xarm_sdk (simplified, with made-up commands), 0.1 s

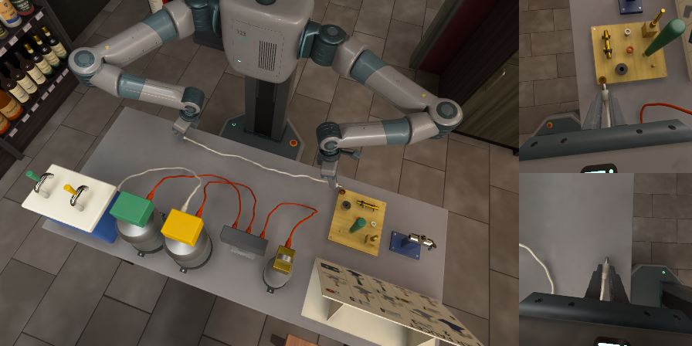R 409 -216 27, 4 -33 -94, -99 8 -7, 15. L 424 415 69, 6 32 -94, 100 2 8, 15. Base. Camera 967 268 1081, -43 -11 -90, -33 94 4
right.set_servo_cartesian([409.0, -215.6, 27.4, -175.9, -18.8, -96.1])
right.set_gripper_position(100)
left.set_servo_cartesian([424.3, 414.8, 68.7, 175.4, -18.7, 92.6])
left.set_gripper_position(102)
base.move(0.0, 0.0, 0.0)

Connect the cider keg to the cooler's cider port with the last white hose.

right.set_servo_cartesian([417.8, -221.4, 68.8, -175.4, -18.8, -90.3])
right.set_gripper_position(0)
left.set_servo_cartesian([428.6, 405.1, 137.6, 175.4, -18.1, 88.1])
left.set_gripper_position(3)
base.move(-0.2, 0.0, 0.0)
